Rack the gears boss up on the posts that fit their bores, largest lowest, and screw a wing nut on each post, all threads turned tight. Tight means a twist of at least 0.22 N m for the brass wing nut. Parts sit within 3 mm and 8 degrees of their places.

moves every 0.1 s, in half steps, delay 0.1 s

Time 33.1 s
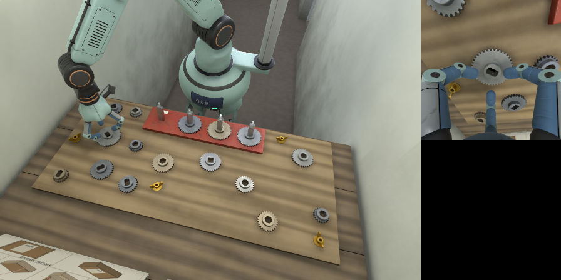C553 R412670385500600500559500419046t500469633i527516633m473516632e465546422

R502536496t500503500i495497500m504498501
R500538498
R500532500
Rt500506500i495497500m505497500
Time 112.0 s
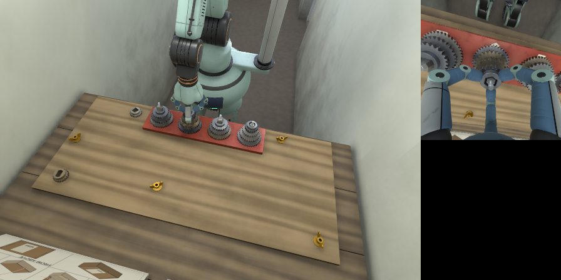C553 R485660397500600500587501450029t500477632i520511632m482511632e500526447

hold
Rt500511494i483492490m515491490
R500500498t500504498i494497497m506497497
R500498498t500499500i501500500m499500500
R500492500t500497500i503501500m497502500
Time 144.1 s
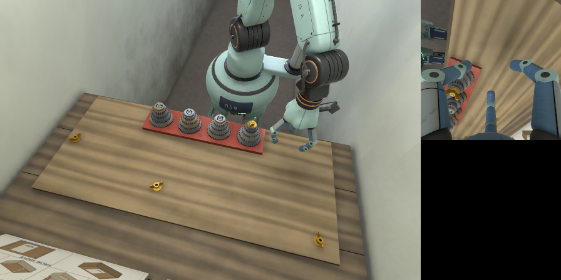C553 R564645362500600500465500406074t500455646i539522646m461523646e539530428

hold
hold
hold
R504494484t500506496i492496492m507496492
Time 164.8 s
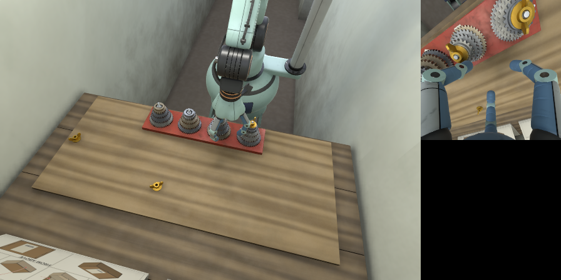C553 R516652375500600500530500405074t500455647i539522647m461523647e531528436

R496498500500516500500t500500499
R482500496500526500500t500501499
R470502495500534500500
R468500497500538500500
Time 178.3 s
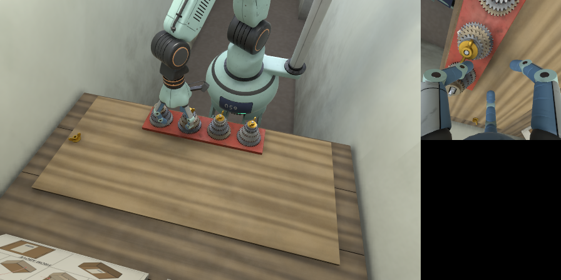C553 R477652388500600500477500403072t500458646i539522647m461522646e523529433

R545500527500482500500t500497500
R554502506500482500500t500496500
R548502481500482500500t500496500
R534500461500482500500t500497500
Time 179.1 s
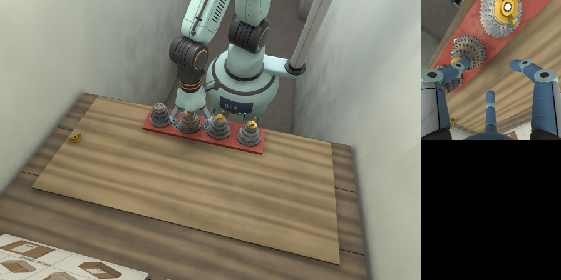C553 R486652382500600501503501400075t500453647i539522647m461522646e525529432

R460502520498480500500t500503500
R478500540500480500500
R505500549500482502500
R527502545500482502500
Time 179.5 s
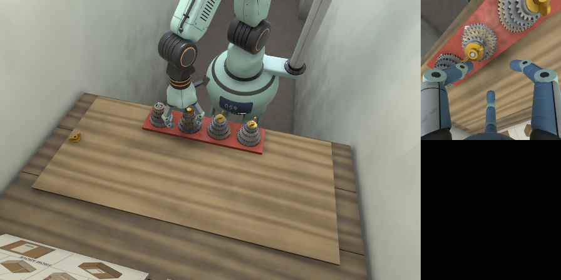C553 R481652388500600500517500401072t500458646i539522647m461522646e525528435

R545502527500482500500t500497500
R554500506500482500500t500496500
R548500485502482500500
R533500471502484498500t500499500
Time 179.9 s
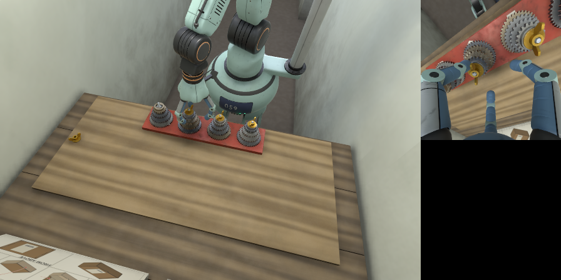C553 R492652390499600500532501405076t500452647i539522647m461522646e530527439

R516500465500484498500
R503500468498486500500t500503500
R487500470498504500500t500505500
R473500473500526500500t500508500
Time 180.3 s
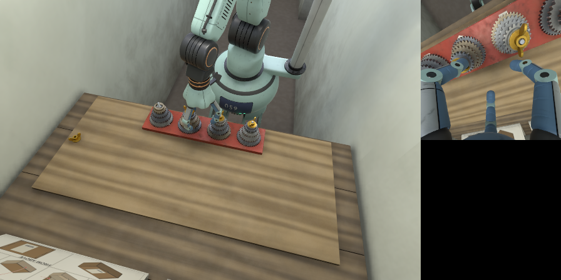C553 R493652384500600500536500407078t500449647i539522647m461522646e528528436

R466500476500536500500t500508500
R462498480498536502500t500510500
R457498483496532502500t500512499
R455498485498532502500t500513499
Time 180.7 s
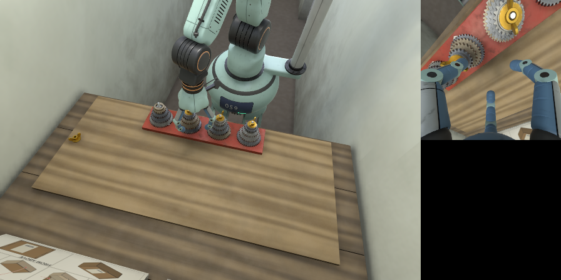C553 R488652382501600501503501400077t500450647i539522647m461522646e525529432

R453498487498530504500t500514499
R460502496498530502500t500511499
R466500500498530502500t500507499
R469500505500530502500
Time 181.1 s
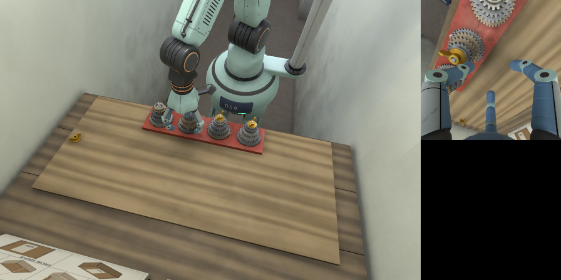C553 R481652381501600500477500403070t500461646i539522647m461522646e523530430

R476500503500518502500t500501499
Rt500500499
Rt500499500
Rt500498500
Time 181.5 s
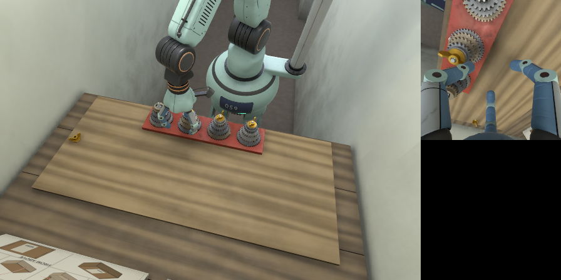C553 R480653381501600500470500405071t500460646i539522647m461522646e522530430

Rt500497500
R500498502t500497500
R508494501t500496500
R498484502500498500500t500495501
R476476503500504500500t500495501
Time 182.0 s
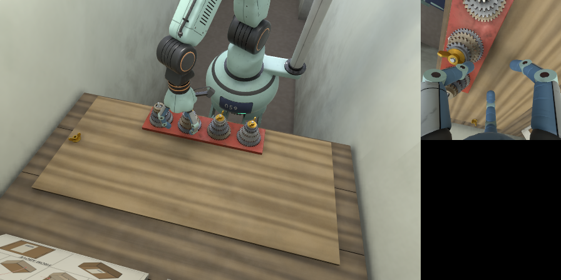C553 R481652381500600500471500404072t500458646i539522647m461522646e523530431

R435486503500514500500t500495501
R401502502500522500500t500503496i495497494m506497493
R383516500500530500500t500510491i489494487m511494486
R379522502502536500500t500512489i489494487m511494488
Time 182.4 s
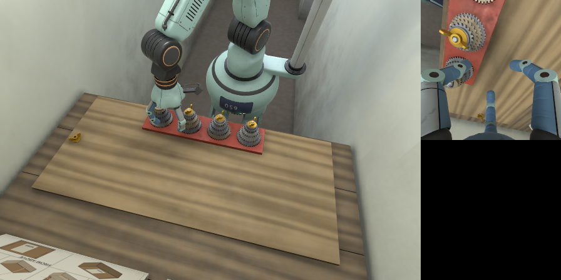C553 R465650381501600500460500409067t500457645i536521644m465520643e515533427

R377526501502542502500t500512492i497498499m503498499
R377526501500544502500t500511496i488493497m511493497
R375526501500544502500t500498500i499499497m501499498
R375526503500546502500t500496499
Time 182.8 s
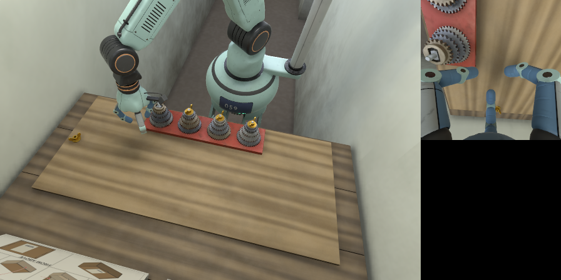C553 R439655382501600500434501425040t500472635i525514636m476514635e497543420

R377524501500546502500t500498497i503502497m497502498
R377524501500544502500t500501498i502501499m498502499
R377526501500542504500t500502498i501501500m499501500
R375526501500540504500
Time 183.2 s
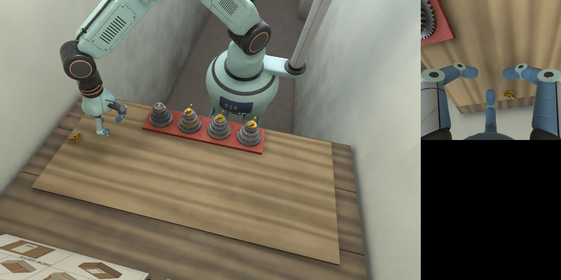C553 R409662383501600501411501454045t500469633i526515632m474515632e479558417

R377526499500536502500
R389528501498530502500
R417532501498520502500
R450532499500512502500
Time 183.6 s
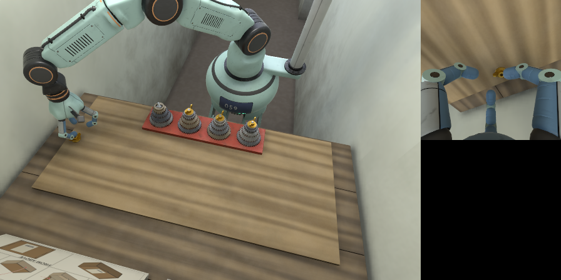C553 R387668384501600500403501474045t500469632i527516632m474515633e463579417

R478518498
hold
hold
R500500500
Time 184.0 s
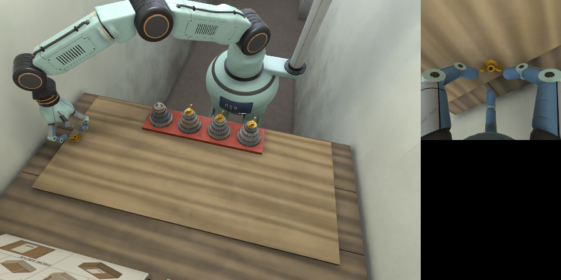C553 R384670384500600500403501476045t500469632i527516632m474515633e461584417

R500504498
R504516496
R509530495t500503500i496498500m504497500
R507542495
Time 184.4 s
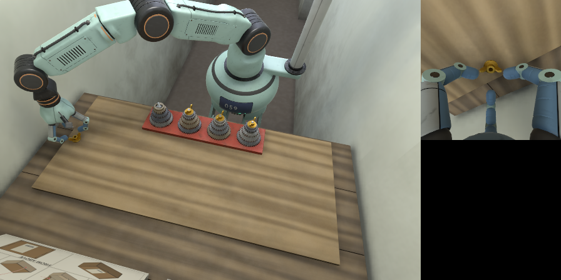C553 R385673383500600500403500476045t500469632i527516632m474515633e461584416

R502544498i496498500m504497500
R500530500t500505500i496498500m505498500
R500510500t500505500i496498500m505498500
Ri496498500m505498500
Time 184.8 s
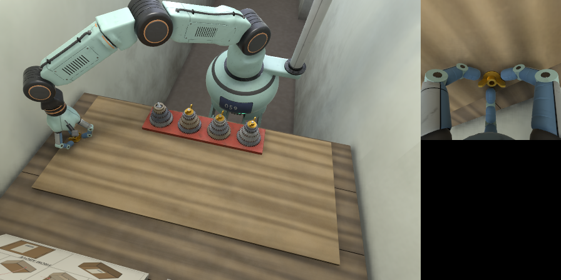C553 R385680383500600500403500476033t500475632i521513632m480512633e460587416

Rt500503500i496497500m504497500
Rt500503500i496497500m504497500
Rt500503500i496497500m504497500
Rt500504500i500501500m500500499
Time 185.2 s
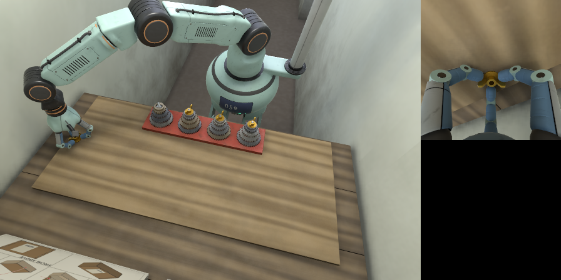C553 R385680383500600500403500476025t500479633i518510633m483509633e460587416

Rt500501500m500501499
Rt500502498i494497497m506497496
Ri494496497
R502496500t500502498
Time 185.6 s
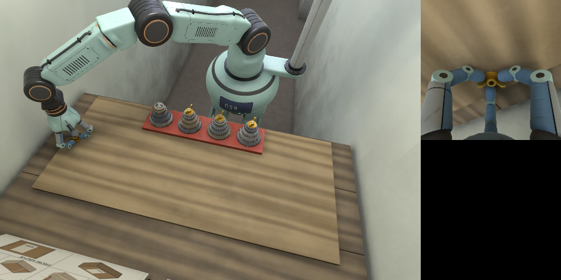C553 R385680383500600500403500476024t500479632i518510633m483509632e460587416

R510480503500496500500t500503498i493497497m507497497
R525460507500488500500t500504498i493497496m508497496
R556452518500466500500t500505498i492497496
R586454527500446500500t500505497i491496495m509496495
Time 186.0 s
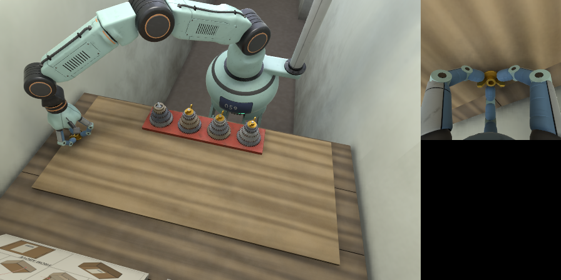C553 R391673384500600500406500465022t500479632i517510633m485508632e466576417

R601456531500430500500t500506497i491495495m508495496
R603458531500422500500t500507496i491493494m508495495
R601460533502416498500
R599462532502412498500t500508495i490492493m509495494
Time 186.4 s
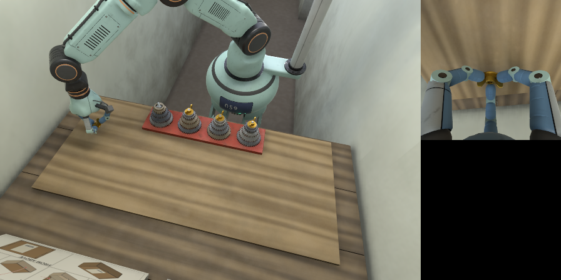C553 R413664391499600500440499420021t500479633i516510633m486507632e482553420

R597462530502412498500t500509495m510495494
R597462530502412498500t500509494i489491492m511494493
R599462530502412498500
R601462531502416498500t500511493i488491490m512494491
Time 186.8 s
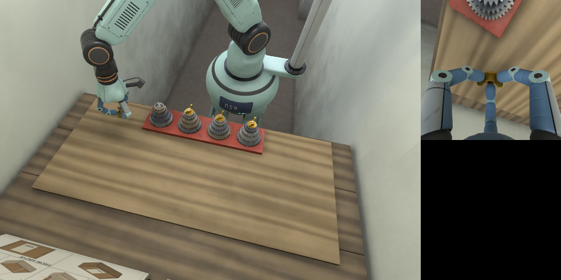C553 R434655397499600500501500400021t500479633i516510633m487507632e499539426

R603468533502420498500
R597476530502428498500
R578486524500448498500
R554494518500468498500
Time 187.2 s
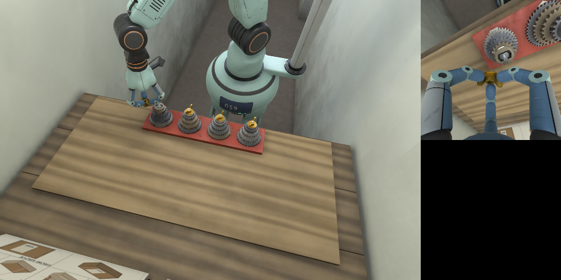C553 R454650404499600500550500413021t500479633i516510633m487507632e515531434

R527498509502484498500
R508500501
R500500498500500498500i488490490m511493491
R500500500
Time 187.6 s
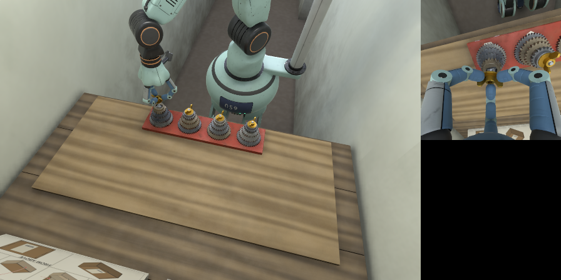C553 R458650405500600500556500417021t500479633i517510633m487507632e518530435

hold
R500502500
R498512496
R499520492
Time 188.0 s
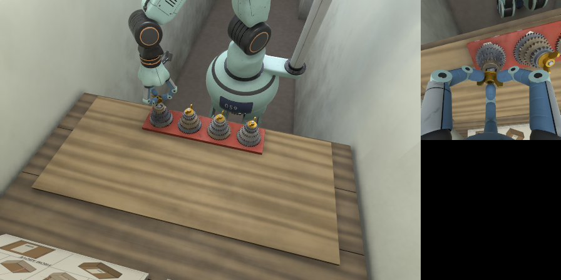C553 R458650405500600500556500417021t500479633i517510633m487507631e517530434

R501518492
R502512496
R504506500i488490491m510493493
R504504502
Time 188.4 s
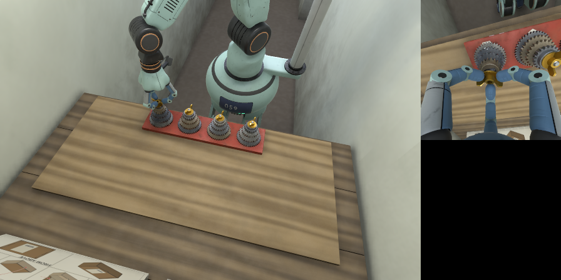C553 R458653403500600500556500417020t500479633i517509633m487507631e515531433

R502504504
R500502504
R498502502
R498502500
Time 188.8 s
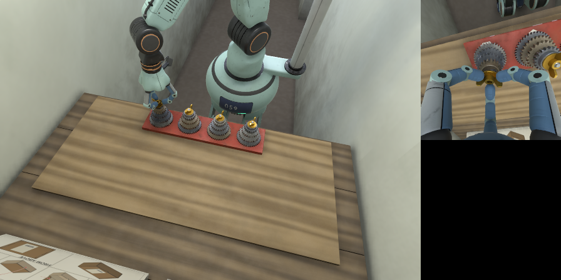C553 R458654404500600500556500417020t500479633i517509633m487506631e515531433

R500506500
R500510500
R500514500t500512492m509494495
R500514500
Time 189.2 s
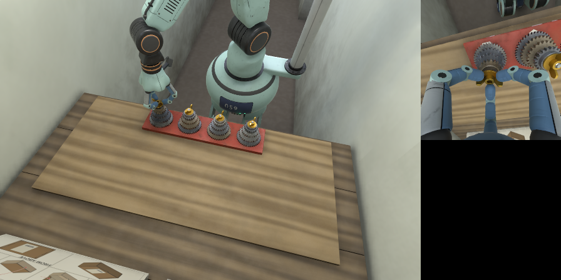C553 R458655404500600500556500417017t500481633i516506632m489506628e514531432

Ri492498496m506493498
hold
Ri493500497
hold
R500506500500506500500i493501498m508493496
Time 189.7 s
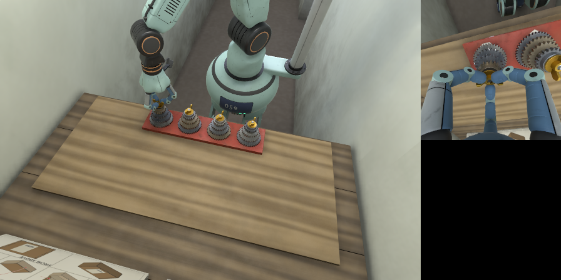C553 R458656404500600500555500416012t500483630i513502629m488506630e514531432

R498506498500546500500
R496506498500588500500
R496506498500608500500i492503498m507492495
R494506497500606500500
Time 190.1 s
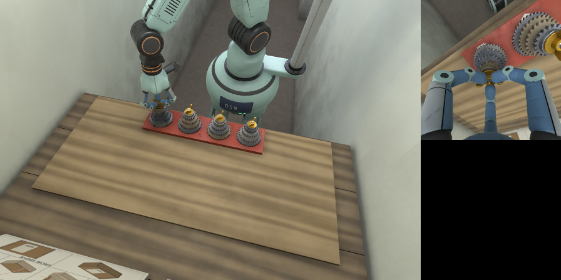C553 R458656404499600500495500400012t500484630i513502629m488506630e514531432

R496506498500568498500
hold
Ri492505498m508491494
hold
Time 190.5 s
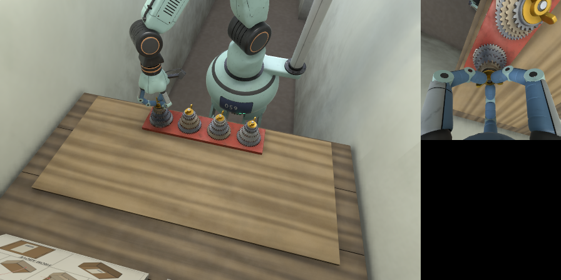C553 R458656404500600500476500403012t500484630i513502629m488506630e514532432

Rt500505497i496501499m506493496
Rt500502499i498501500m502497499
R496504498t500499500i501500500m499500500
Rt500497500i503502500m497502500
Rt500495500i504503500m495503500
R498502500t500484503i517513505m483511504
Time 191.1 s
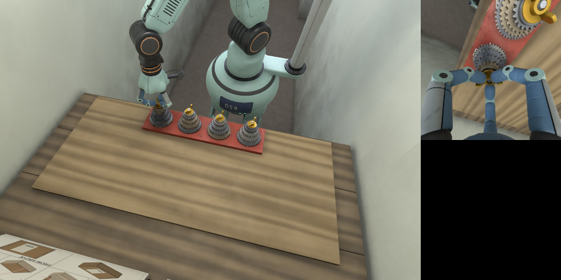C553 R457656403500600500476500403016t500481630i515501629m487506630e513532432

Rt500478511i528520516m478514515
R500500500t500478515i529522516
Rt500487512i515514512m487508512
Rt500495506i501504504m494504505
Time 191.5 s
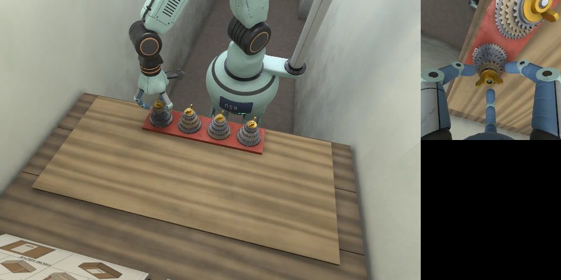C553 R457656403500600500476500403070t500458643i542522644m465520643e513532432

Ri495499501
hold
hold
Rt500499500
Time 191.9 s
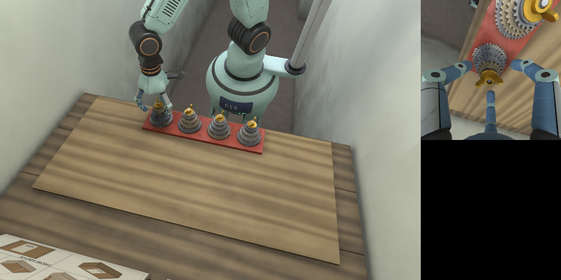C553 R457656403500600500476500403074t500456647i540523647m461522647e513532432

hold
R500496500
R500492500
R498486498
R496484496
